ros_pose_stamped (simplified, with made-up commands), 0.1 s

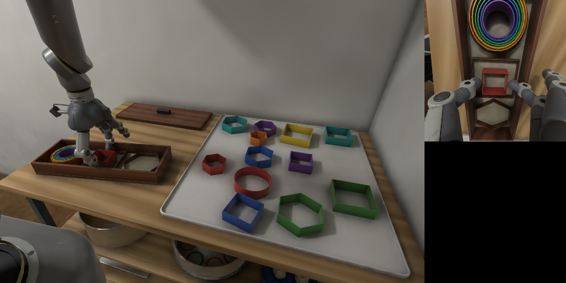R 509 200 48, 3 0 -100, 100 9 3, 59, tips 0 -43 176, 30 104 172, 0 39 178, -30 110 168. Base. Camera 15 -272 458, 82 21 -53, 24 -97 -2
pose: {position: {x: 0.5086, y: 0.2003, z: 0.0485}, orientation: {x: 0.673, y: 0.739, z: 0.010, w: 0.009}}
gripper: {position: 0.0586}
thumb: {thumb_x: 0.0000, thumb_y: -0.0428, thumb_z: 0.1759}
index: {index_x: 0.0303, index_y: 0.1036, index_z: 0.1719}
middle: {middle_x: 0.0000, middle_y: 0.0391, middle_z: 0.1781}
ring: {ring_x: -0.0303, ring_y: 0.1103, ring_z: 0.1684}
base: {forward: 0.0000, left: 0.0000, turn_left: 0.000}

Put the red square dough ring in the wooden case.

pose: {position: {x: 0.5086, y: 0.2004, z: 0.0489}, orientation: {x: 0.673, y: 0.739, z: 0.010, w: 0.009}}
gripper: {position: 0.0607}
thumb: {thumb_x: 0.0000, thumb_y: -0.0440, thumb_z: 0.1759}
index: {index_x: 0.0303, index_y: 0.1173, index_z: 0.1628}
middle: {middle_x: 0.0000, middle_y: 0.0403, middle_z: 0.1782}
ring: {ring_x: -0.0303, ring_y: 0.1195, ring_z: 0.1613}
base: {forward: -0.0001, left: 0.0000, turn_left: 0.000}
